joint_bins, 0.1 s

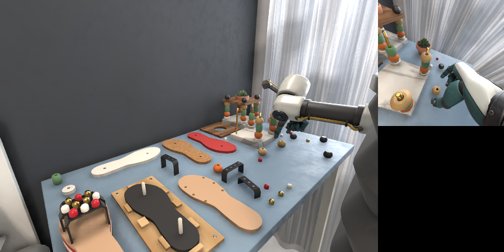R joints 0 15 90 -25 -82 109, 400 -440 59, 30 -5 -95, -17 -98 -1, 40, tips 15 9 125, 15 84 125, 7 43 74, -10 40 66, -22 39 60. Torso joints 439. Base. Camera 133 293 346, 69 -64 -33, -69 -72 -4

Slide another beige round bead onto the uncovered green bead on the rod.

127 127 124 127 132 130 95 128 131 128 128 123 128 128 128 128 128 128 128 128 128 128 128 128 128 128
